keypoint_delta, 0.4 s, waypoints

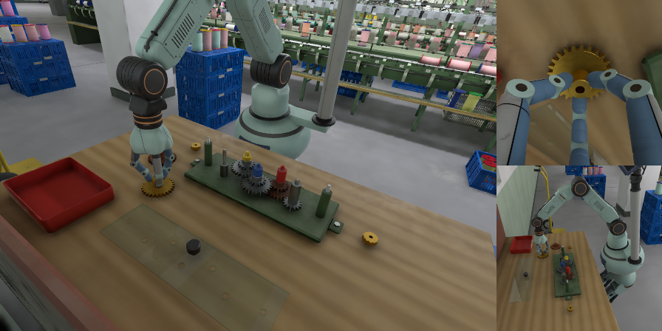R -203 412 536, 0 100 0, 100 0 -4, 19, tips 0 -16 146, 15 9 146, -15 9 146. Base. Camera 446, 4 55 83, 100 -8 0

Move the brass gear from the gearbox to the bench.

R500492500490500501510500499t500494500i505503500m495503500 B500500500
